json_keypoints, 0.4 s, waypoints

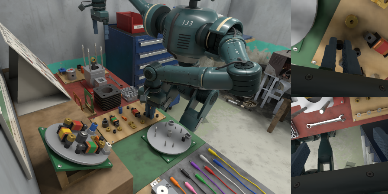R 357 -322 259, 0 0 -100, 0 -100 0, 110. L 380 149 25, 0 0 -100, 26 -97 0, 12. Base. Camera 805 614 525, -54 -64 -54, -78 62 5
{"right": {"points": [356.5, -322.0, 379.4, 356.6, -257.0, 259.4, 356.5, -387.0, 259.4]}, "left": {"points": [379.3, 149.0, 145.3, 383.7, 133.7, 25.3, 375.6, 164.4, 25.3]}, "base": [0.0, 0.0, 0.000]}

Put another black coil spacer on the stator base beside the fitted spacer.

{"right": {"points": [356.4, -322.0, 379.4, 356.5, -257.0, 259.4, 356.4, -387.0, 259.4]}, "left": {"points": [391.0, 200.2, 200.7, 394.3, 190.4, 80.7, 387.2, 209.1, 80.7]}, "base": [-0.2, 0.2, 0.000]}
